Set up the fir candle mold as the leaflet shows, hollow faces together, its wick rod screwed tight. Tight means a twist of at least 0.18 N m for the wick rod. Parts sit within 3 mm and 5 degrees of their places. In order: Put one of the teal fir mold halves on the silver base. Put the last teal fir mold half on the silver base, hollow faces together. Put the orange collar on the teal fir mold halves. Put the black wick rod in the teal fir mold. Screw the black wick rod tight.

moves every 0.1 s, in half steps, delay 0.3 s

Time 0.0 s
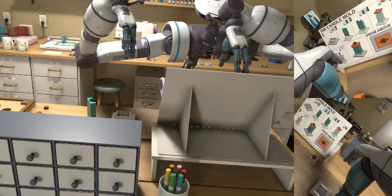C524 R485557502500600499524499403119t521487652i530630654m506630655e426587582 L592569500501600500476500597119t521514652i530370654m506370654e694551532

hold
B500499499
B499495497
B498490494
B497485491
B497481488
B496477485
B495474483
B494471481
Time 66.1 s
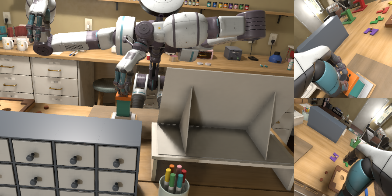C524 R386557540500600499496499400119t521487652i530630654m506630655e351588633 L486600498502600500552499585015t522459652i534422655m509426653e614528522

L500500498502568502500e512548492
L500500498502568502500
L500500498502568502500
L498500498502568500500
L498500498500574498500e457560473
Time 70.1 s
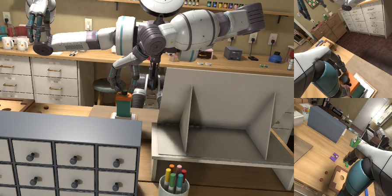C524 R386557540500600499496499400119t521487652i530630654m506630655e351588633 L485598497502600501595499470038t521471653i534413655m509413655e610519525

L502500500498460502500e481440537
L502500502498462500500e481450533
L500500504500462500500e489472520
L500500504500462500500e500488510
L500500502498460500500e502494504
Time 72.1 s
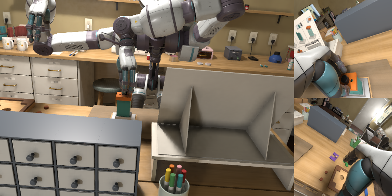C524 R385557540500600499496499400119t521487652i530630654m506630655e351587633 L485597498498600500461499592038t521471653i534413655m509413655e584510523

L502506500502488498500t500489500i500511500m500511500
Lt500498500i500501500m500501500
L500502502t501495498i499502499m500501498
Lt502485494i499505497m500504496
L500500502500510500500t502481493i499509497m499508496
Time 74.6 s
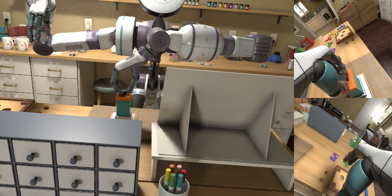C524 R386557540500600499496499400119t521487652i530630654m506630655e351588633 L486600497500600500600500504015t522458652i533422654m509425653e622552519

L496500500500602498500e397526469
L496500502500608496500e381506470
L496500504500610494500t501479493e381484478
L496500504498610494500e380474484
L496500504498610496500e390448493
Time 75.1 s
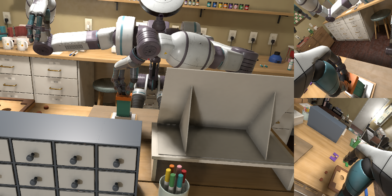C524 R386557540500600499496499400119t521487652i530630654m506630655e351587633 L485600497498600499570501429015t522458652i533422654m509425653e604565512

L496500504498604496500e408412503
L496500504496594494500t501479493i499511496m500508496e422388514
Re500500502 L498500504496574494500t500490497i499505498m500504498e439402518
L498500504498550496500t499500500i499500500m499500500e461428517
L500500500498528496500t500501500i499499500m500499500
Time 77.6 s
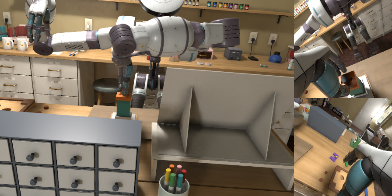C524 R386557540500600499496499400119t521487652i530630654m506630655e351587633 L485598497501600499525499403038t521471653i533413654m509413654e587535514

L502498502500400506500e570418556
L502496502500410506500
L502498504500424504500e508392562
L500498504500442504500
L500498502498456502500e485428544
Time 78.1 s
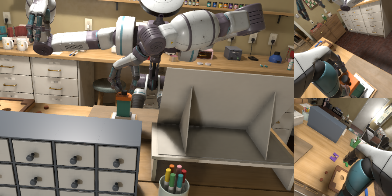C524 R386557540500600499496499400119t521487652i530630654m506630655e351587633 L486598497502600500595498469038t521471653i533413654m509413654e610519525

L500500502498460500500e481442537
L502502502500462500500e477448533
L500500502500462500500e487464524
L500498502498462500500e500486510
L500500502498460500500e502496504
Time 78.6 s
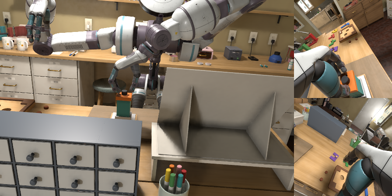C524 R386557540500600499496499400119t521487652i530630654m506630655e351587633 L486598497501600501597499523038t521471653i533413654m509413654e608497538

L500500502500460500500e498496502
L500500502500460500500e494494502
L498500502498460500500e490496500
L500500502498452500500e488506492
L500502502500438500500e487524476
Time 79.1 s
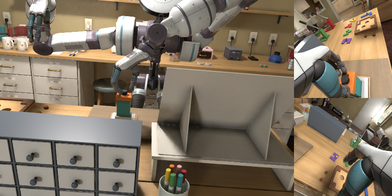C524 R386557540500600499496499400119t521487652i530630654m506630655e351587633 L486598497500600501583499556038t521471653i533413654m509413654e607493540

L498500500500426500500e477540461
L498502502500416498500e447522468
L498502502500408498500e413500479
L496500504500402496500e409524463
L496502504500398496500e416574437
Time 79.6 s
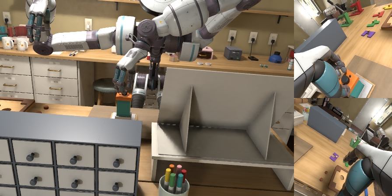C524 R386557540500600499496499400119t521487652i530630654m506630655e351587633 L486598498499600501550500587038t521471653i533413654m509413654e604497536

L498508500502398496500e420592434
L500512498502404496500
L498510502502420496500t500496500i500502500m500502500
L496508508502444496500t500493500i500505500m500506500
L498506506502468496500t500490500i500508500m500509500
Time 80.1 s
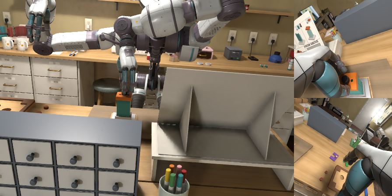C524 R385557540500600499496499400119t521487652i530630654m506630655e351587633 L485598498498600500454499589038t521471653i533413654m509413654e584510524

L502506500502486496500t500489500i500510500m500510500
Lt500490500i500511500m500510500
Lt500498499i500500499m500500499
Lt501491496i499501498m500500498
L500502502500508500500t502483493i498505497m500503497
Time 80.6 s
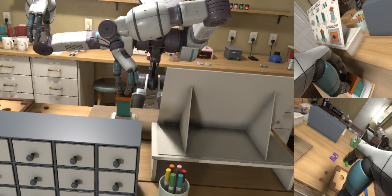C524 R386557540500600499496499400119t521487652i530630654m506630655e351587633 L485599498500600500420500559021t522462653i534420655m509422654e572514521

L502500500500528500500t502480493i499508498m500506497
L502498500500552500500t502480493i499510497m500508497e542490505
L502498500500576500500t502480493i499511497
L504498500500594502500t502478492i498513496m499510496e604540489
L504498500500606502500
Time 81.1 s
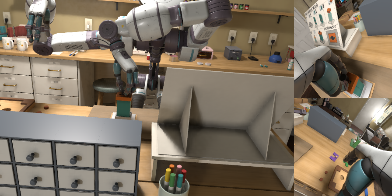C524 R385557540500600499496499400119t521487652i530630654m506630655e351587633 L485600498500600500423500563016t522458652i533420654m509424653e574514521

L504498498500608502500e628542504
L502498498500604504500
L502498498500600504500e614550513
L502498498500592504500
L500498498500582504500e574542512
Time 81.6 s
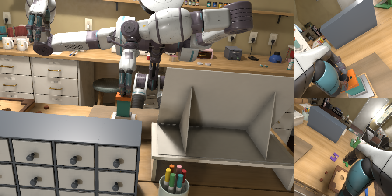C524 R386557540500600499496499400119t521487652i530630654m506630655e351587633 L486600498502600501502499600015t522458652i533421654m508426653e599521521

L500498498502578504500
L500498498502574502500
L500498496500570502500
L498498498500568502500
L498498498502568502500e499588480
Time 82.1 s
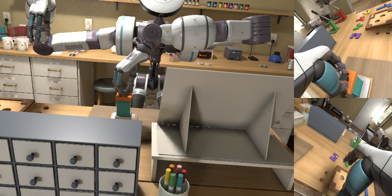C524 R386557540500600499496499400119t521487652i530630654m506630655e351587633 L486600498501600500576499565014t522458652i533421654m508426652e621533523

L498498498502570502500
L498498498502572500500
L498498498502578498500
L498498500502584498500e437546472
L498500500502592498500
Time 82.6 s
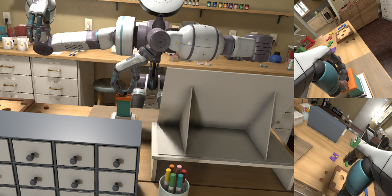C524 R386557540500600499496499400119t521487652i530630654m506630655e351587633 L486600497500600499600500505014t522458652i533421654m508426653e623552520

L498500500500600498500e401528469
L496500502500608498500e385510471
L496500504500610496500e379488476
L496500504498610494500e382476484
L496500504498610496500e392450493
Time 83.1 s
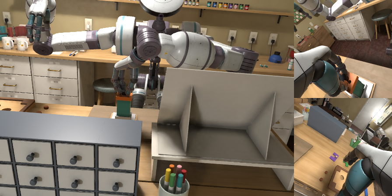C524 R386557540500600499496499400119t521487652i530630654m506630655e351587633 L485600496499600500572501430014t521458652i533421654m508426653e605564512

L498500504498606496500e404416501
L500500504496596494500e420390512
L500498504498576494500t501489497i499506499m500504499e439400518
L502498502498550496500t500499500i500499500m500500501e461424517
L502500500498528498500t500501500m500499500e478454511
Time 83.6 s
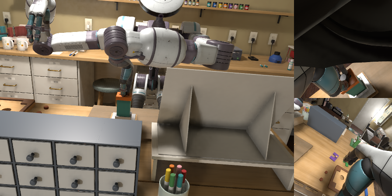C524 R385557540500600499496499400119t521487652i530630654m506630655e351587633 L484600497498600501478500403014t521458652i533421654m508426652e577555509

L502500500498512498500i500499500
Lt500499499i500499500m500498499
Lt500500499i500498500m500498500
Lt500504500i500495500m500494500
Lt500510500i500492500m501489501
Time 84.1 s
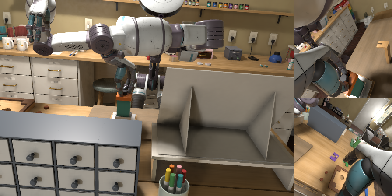C524 R386557540500600499496499400119t521487652i530630654m506630655e351587633 L484600497499600501439500421018t521461653i534420654m508425653e568538512

Lt500511501
Lt500506501i500497501m501494502
L500500500500498500500i500500501
L500496500500482500500
L500492500500460500500i500501500e520494501
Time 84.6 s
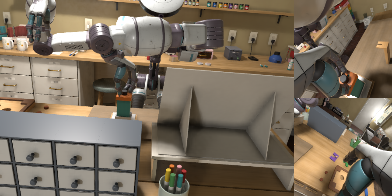C524 R386557540500600499496499400119t521487652i530630654m506630655e351587633 L485600497500600500439500420036t521469653i534413654m509414653e568538512

L502492498500432500500e540490501
L502492498500410502500e568492502
L504494498502398502500e590494505
L506496498502392502500e602492509
L504498498502390502500e611480519
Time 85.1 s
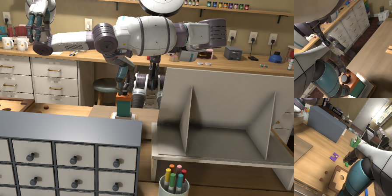C524 R385557540500600499496499400119t521487652i530630654m506630655e351587633 L484599497501600500465500406038t521471653i534413655m509412655e572537512

L504498500502390504500
L504496502500390506500e611458537
L504498502500392506500e599432551
L502496502500400506500
L500498502500410504500e542402561
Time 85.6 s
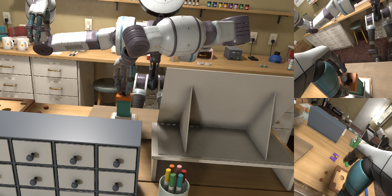C524 R386557540500600499496499400119t521487652i530630654m506630655e351587633 L485598497502600500560499420038t521471653i534413655m509412655e598532516

L500500502500422504500
L500498502498440504500
L500500504498456502500e483426543
L502500502500462500500e477436537
L502500502500462500500e477444535
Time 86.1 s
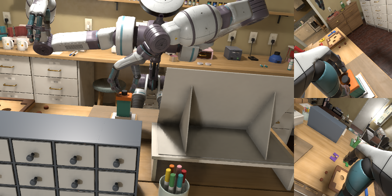C524 R386557540500600499496499400119t521487652i530630654m506630655e351587633 L486598497501600501600499497038t521471653i534413655m509412655e611509531

L500500502498462500500e487462526
L500500502498462500500e498486512
L500500502500462500500e502494504
L500500502500460500500e500496502
L500500502498460500500e494494502
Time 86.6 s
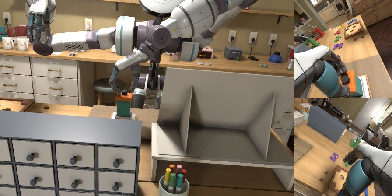C524 R386557540500600499496499400119t521487652i530630654m506630655e351587633 L486598497500600501593499536038t521471653i534413655m509412655e607493540

L500500502498460500500e490496502
L498500500500454500500e490504494
L498502502500440500500e487522478
L498500502500428500500e479536463
L498500502500420498500e455524467
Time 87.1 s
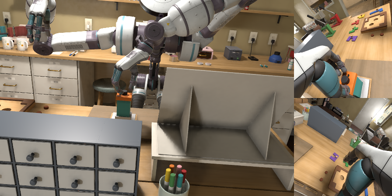C524 R386557540500600499496499400119t521487652i530630654m506630655e351587633 L486598497500600500574500567038t521471653i534413655m509412655e606492540

L498502502500410498500
L496502504500402498500e409518467
L496502504500398496500e418570439
L500506500502398496500e418596431
L500510498502404496500
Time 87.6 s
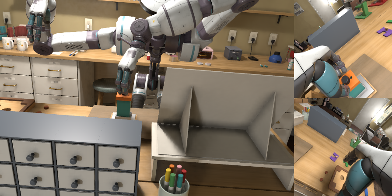C524 R386557540500600499496499400119t521487652i530630654m506630655e351587633 L486598497498600501514499599038t521471653i534413655m509412655e597497534

L498510502502416496500t500498500i500503500m500503500
L496508506502440494500t500494500i500506500m500506500
L498508506502462496500t500491500i500509500m500509500
L500506502502482498500t500489500i500511500m500510500
Lt500489500i500506500
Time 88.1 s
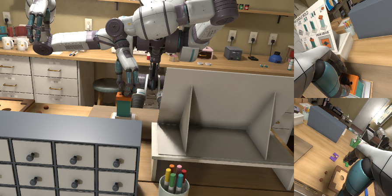C524 R386557540500600499496499400119t521487652i530630654m506630655e351587633 L485599497498600499431499572037t521471653i534413655m509413655e577512522

Lt500496500i500500499m500506500
L500500502t501495498i499505498m500503498
L500502502500504498500t502486495i498511497m499507496
L502502500500522500500t501485494i498512497
L502500500500542500500t501482494i498512497m500507497
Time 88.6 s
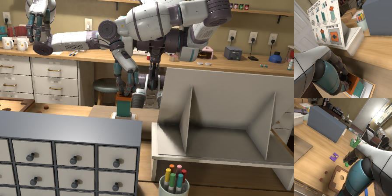C524 R386557540500600499496499400119t521487652i530630654m506630655e351587633 L485600498499600500419500559018t521461654i534422655m509424655e572514521

L502500500500566500500t502479493i498513496m500508497
L502500502500586500500t503476492i498514495m500509496e588526493
L502500500500596502500t503475491i498515495m499510496
L502500500500600502500
L502500500500602502500
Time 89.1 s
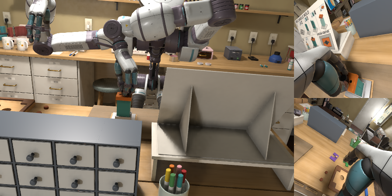C524 R386557540500600499496499400119t521487652i530630654m506630655e351587633 L485600498501600500441500581015t521460653i534423655m509426654e579514521

L502498500500602502500e618550510
L502498498500594504500
L502498498502588504500e586548513
L502498498502582504500
L500498498502574504500
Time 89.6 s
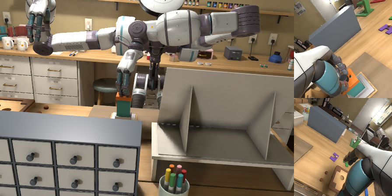C524 R386557540500600499496499400119t521487652i530630654m506630655e351587633 L486600498502600500520500598014t521459653i535423655m508426654e607525521

L500498498502570502500e532542501
L500500498500570502500t503477492m500509496
L500500498500568502500
L500500498502566500500
L498500496502570500500e481558479
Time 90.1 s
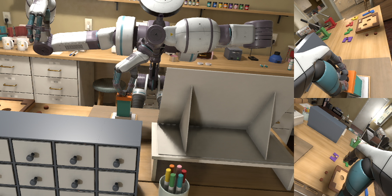C524 R386557540500600499496499400119t521487652i530630654m506630655e351587633 L486600497501600500587499550014t521459653i535423655m508426654e623537523

L498500498502574500500
L498500498502576500500
L498500498500584498500e433548470
L498500500500594498500
L498500500500598496500e399528469
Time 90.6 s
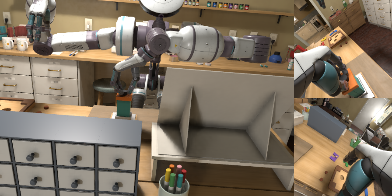C524 R386557540500600499496499400119t521487652i530630654m506630655e351587633 L486600497500600499599500486014t522459653i535423655m508426654e620552519

L498502500500600496500t501478492m500507497e391512473
L498502502500602496500e387484479
L498502504498602496500
L498502504498594496500t497478492e404458493
L498502502498582496500m500504498e420420502
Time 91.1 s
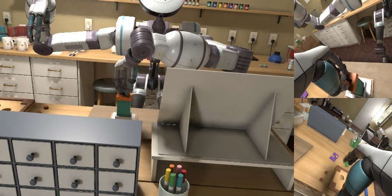C524 R386557540500600499496499400119t521487652i530630654m506630655e351587633 L485600497499600500561501421014t524459653i535423655m508427653e599563511

L500500502498560494500e442424506
L502500502496538496500t492478492i497517494m501501499e466458505
L502500500498520498500
L504500500498508498500
Lt490479492m501500500
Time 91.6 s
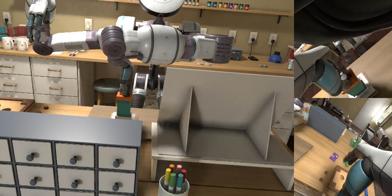C524 R385557540500600499496499400119t521487652i530630654m506630655e351587633 L484600497499600501479501402012t528458653i535422655m508431652e577550510

hold
L502500500498504498500t489478492
L502500500498516498500e486478504
L502500500498528498500t488479492m501499500e480460507
Re500502500 L502500502498530498500e478454509
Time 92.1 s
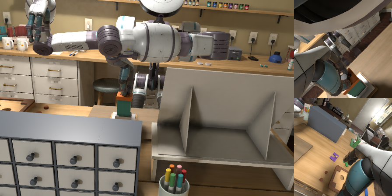C524 R385557540500600499496499400119t521487652i530630654m506630655e351587633 L484600497499600501471501404012t528458653i535422655m508431652e575548510

L502502500498524498500t502483494i496519494m500498501e482460509
Lt508486497m499506498
L502500496498504500500t513486496i497514496e496484504
Le498492502
Lt512487497i498514496m500502499
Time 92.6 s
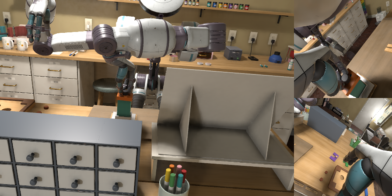C524 R385557540500600499496499400119t521487652i530630654m506630655e351587633 L484600498500600501453501412004t510451649i534424655m509430652e571540512

Lt512488497i498513496
Lt510495500i498508498m500496501
Lt508509502i499497499m500488502
Lt506518503i500491500m500485502
Lt507519502i500490499m501483502
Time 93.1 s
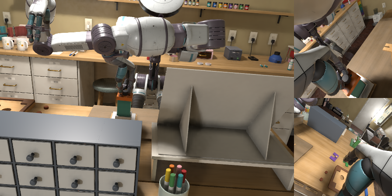C524 R385557540500600499496499400119t521487652i530630654m506630655e351587633 L484599498500600500451500413003t511452650i535424655m508434651e570538512

Lt508516502i500491500
L500500500500500500500t504506501i499496500
Lt502500500
L500496502
L500478500t500502500i500497500m500496500
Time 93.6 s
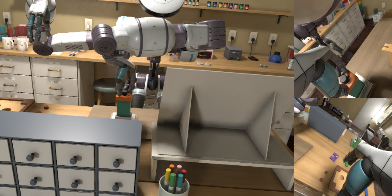C524 R386557540500600499496499400119t521487652i530630654m506630655e351587633 L485600497500600500451500413037t519471653i534414654m509414654e570538512

L502456500500496500500t500506500i500493500m500493500
L512438500500476500500t500510500i500490500m500490500e524466509
L528430499500452500500e554458512
L550436498500440500500e588464515
L568450498502436502500t500502500e608470517
